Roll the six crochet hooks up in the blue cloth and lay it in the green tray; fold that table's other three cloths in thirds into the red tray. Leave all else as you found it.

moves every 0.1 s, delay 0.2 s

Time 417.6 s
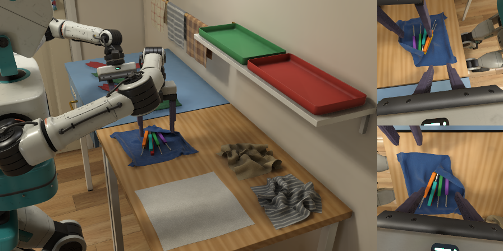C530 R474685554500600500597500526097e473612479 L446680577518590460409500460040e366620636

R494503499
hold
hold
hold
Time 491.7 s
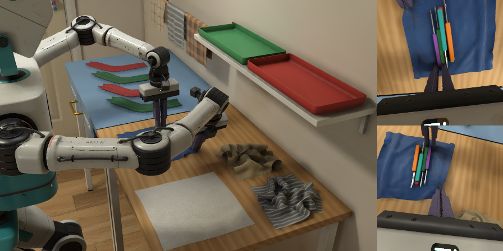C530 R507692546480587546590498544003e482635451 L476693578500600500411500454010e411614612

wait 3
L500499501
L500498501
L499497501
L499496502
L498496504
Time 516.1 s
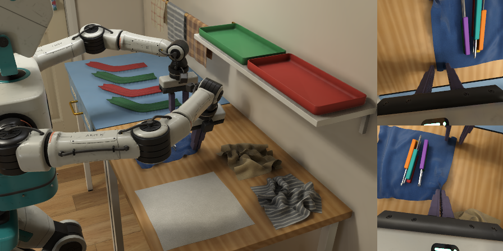C530 R507692546485593535590498543003e482631456 L493692589500600500408500462035e419619603

L500504500
L500502500
hold
hold
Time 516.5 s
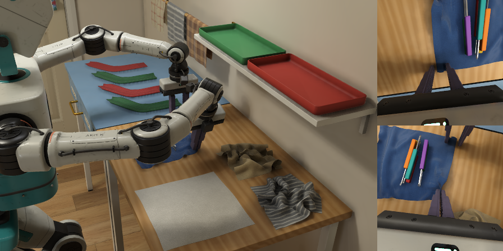C530 R507692546485593535590498543003e482631456 L493693589500600501408500461035e419620603

hold
L500501500
L500502500
L500502500
L500502500
L500502500
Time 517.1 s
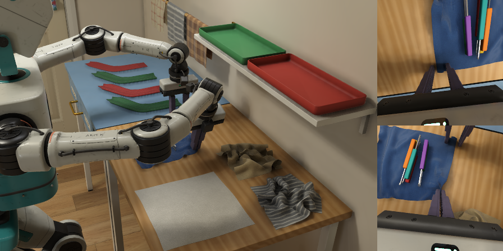C530 R507692546485593535590498543003e482631456 L493694589500600501408500461035e419621603

L500502500500500500495
L499503500
L498503500500500500491
L498503500
L498503500500500500497
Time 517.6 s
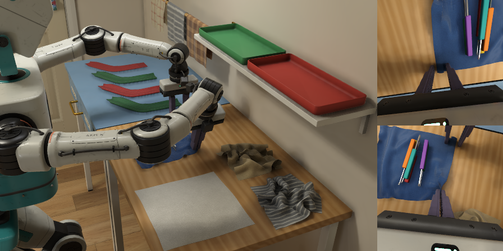C530 R507692546485593535590498543003e482631456 L492694589500600501408500461026e419621603

L498503499
L498503499500500500496
L497503499
L498503500500500500496
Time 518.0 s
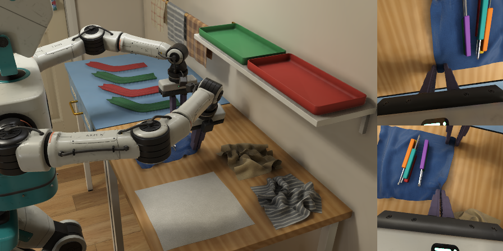C530 R507692546485593535590498543003e482631456 L492694588500600501408500461019e419620604

L498503500
L498503500500500500497
L498503499
L498503499500500501497
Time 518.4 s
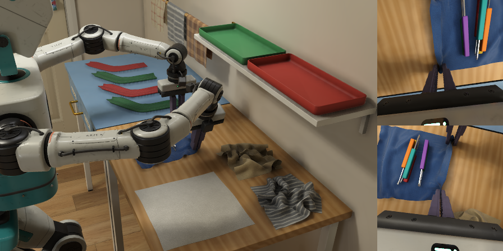C530 R507692546485593535590498543003e482631456 L491694588500600500408500461012e418620605

L497504499
L498503500500500500497
L497503500
L498504500
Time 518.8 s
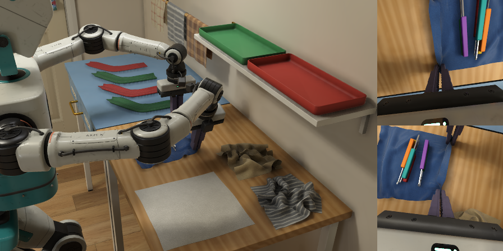C530 R507692546485593535590498543003e482631456 L490694588500600500408500461004e418620605

L498504499
L497503499
L498504500500500500490
L499504500
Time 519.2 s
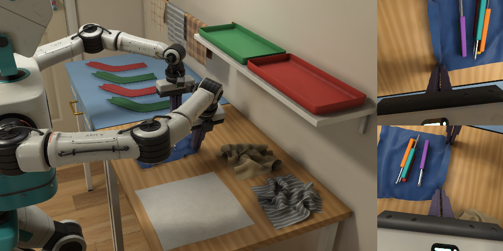C530 R507692546485593535590498543003e482631456 L489694587500600501408500461003e417619606

hold
hold
hold
hold
hold
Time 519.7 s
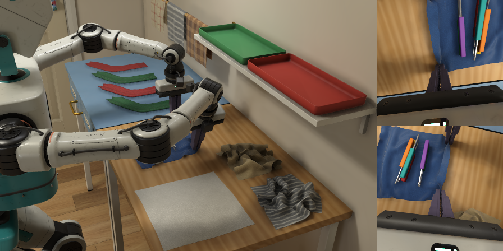C530 R507692546485593535590498543003e482631456 L489694587500600501408501461003e417619606

hold
hold
hold
hold
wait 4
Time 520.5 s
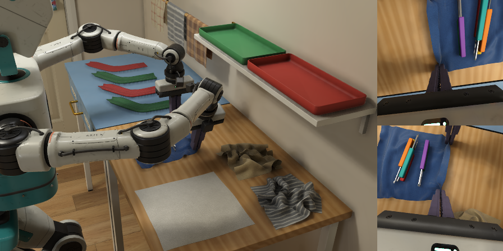C530 R507692546485593535590498543003e482631456 L489694587500600501408501461003e417619606

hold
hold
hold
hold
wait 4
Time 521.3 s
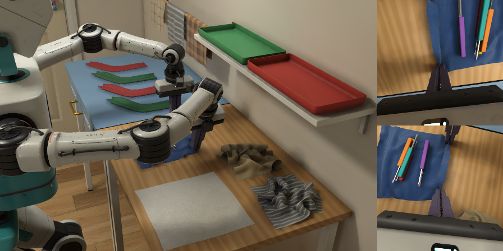C530 R507692546485593535590498543003e482631456 L489694587500600501408501461003e417619606

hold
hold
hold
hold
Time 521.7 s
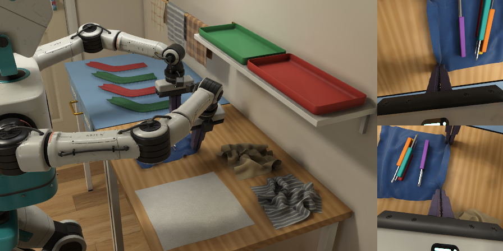C530 R507692546485593535590498543003e482631456 L489694587500600501408501461003e417619606

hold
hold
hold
L499503500500501501510
R500500500501500501500 L499502500500501501519
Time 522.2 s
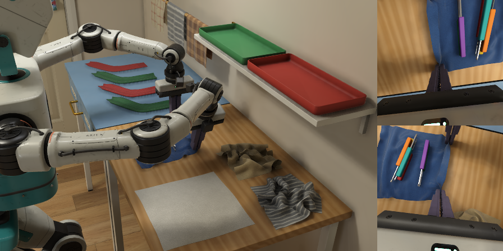C530 R507692546485593535590498543003e482631456 L489694587500600501408501461003e417619606

R500500500502500501500 L500501500
R501501500502500501500 L500499500500500500523
R500501500502500501500 L500493499
R500500500502500502500 L500486499500500500504
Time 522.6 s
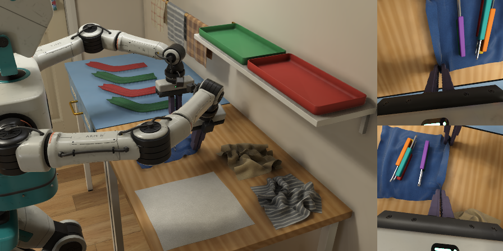C530 R507692546484592537590498543003e482632455 L489694587499600500408500462026e417620606

R500500500502500502500 L500482499
R500501500502500501500 L500483498500500500512
R500500500502500500500 L497489493
R500500500502500501500 L493495488500501500513
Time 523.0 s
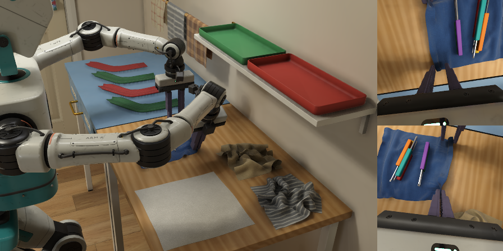C530 R507692546482590539590499543003e482633454 L489687587500600500408500462042e417616605

R500500500502500501500 L491498485
R500500500502500501500 L490498482499501500512
L488498480
L488498480500501501513
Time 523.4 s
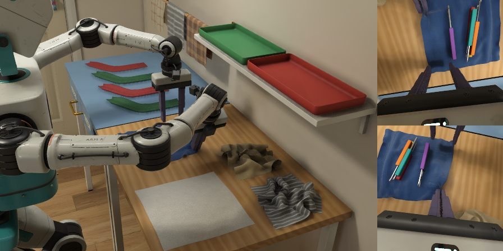C530 R507692546481589542590499543003e482634453 L486686580500600500407500463067e415614606

L488499480500501501500
L489500480500502500506
L490500482
L491501483499501500506
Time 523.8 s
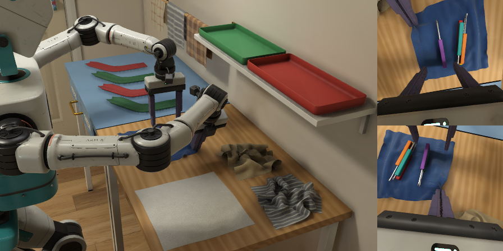C530 R507692546481589542590499543003e482634453 L480685571500600500406500465086e415613606

L490503483
L490504483500501501506
L491503483
L492503484500501500506
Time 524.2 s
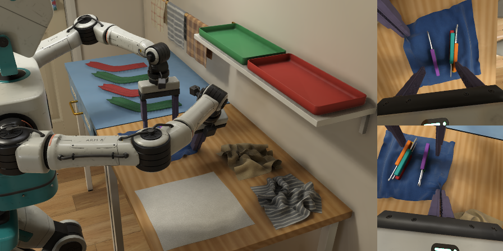C530 R507692546481589542590499543003e482634453 L476686564500600500406500466098e415612606

L493503487500502500500
L495503490
L497502494
hold
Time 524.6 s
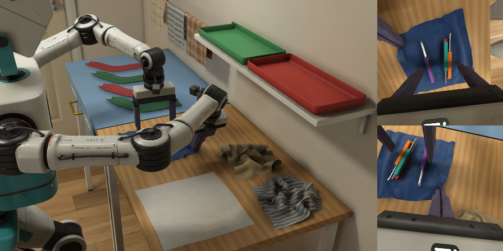C530 R507692546481589542590499543003e482634453 L473687558500600501405500468104e416612604

hold
hold
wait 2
L501502501499500500497
L501505500499501499494
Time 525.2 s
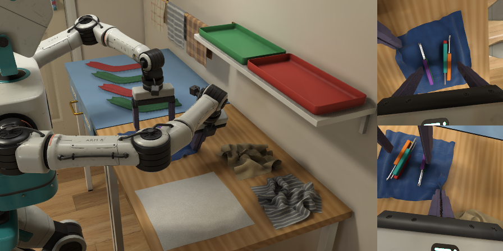C530 R507692546481589542590499543003e482634453 L473687557499600500405499468104e416612604

L501508500
L501509500500501500490e501501499
L502509501
L502508501500500500493
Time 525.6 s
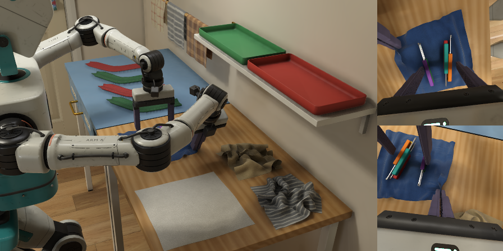C530 R507692546481589542590499543003e482634453 L473690557500600499405500469094e416613605

L502505500
L503502500500499500492
L503500501500498500500
L503500502500498500493
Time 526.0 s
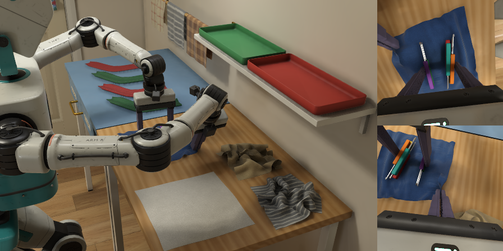C530 R507692546481589542590499543003e482634453 L474693557500600499405500469079e417614604

L504500501
L504500501500499500493
L504500501500498500500
L504500501500498500494
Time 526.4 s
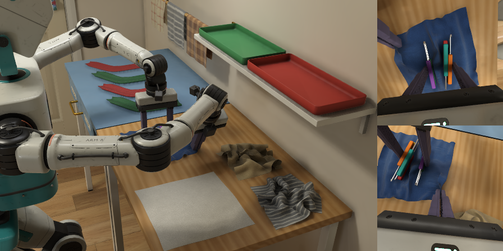C530 R507692546481589542590499543003e482634453 L476693558500600499406499467065e417614604

L503500501500498499500
L503500501500498499493
L504500502500498500500
L504500501500498500494
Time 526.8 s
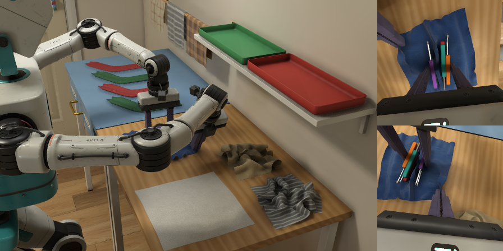C530 R507692546481589542590499543003e482634453 L477693558500600499407500464052e418614603

L503500501500498500500
L503500501500498500496
L502501501500499501500
L502501501500499502497
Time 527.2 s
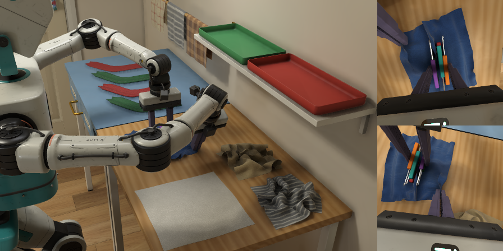C530 R507692546481589542590499543003e482634453 L479693559500600499408500461043e418615602

L502501501499499502500
L502501500499500502496
L502501501499500502500
L501501500499500502495
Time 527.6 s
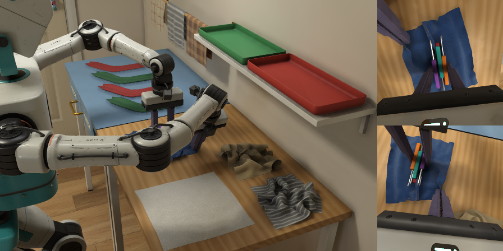C530 R507692546481589542590499543003e482634453 L480693559498600498409497460039e419616601

L500502500499500502500
L500503500499500502494
L500502500499500502500
L500503500499500502500
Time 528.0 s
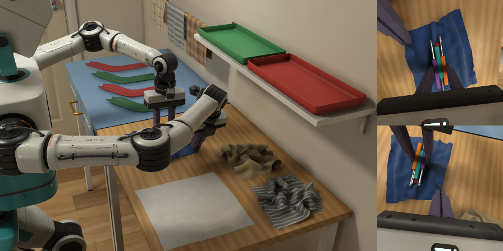C530 R507692546481589542590499543003e482634453 L480692560495600497409494460035e420616600

L499503500
L499503500500500501505
L498503500
hold
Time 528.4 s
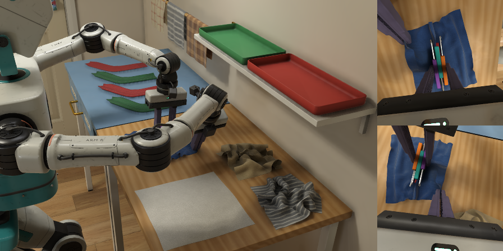C530 R507692546481589542590499543003e482634453 L480692560493600496409492460035e421617600

L498503499500499500500
hold
L498503499500500501500
hold
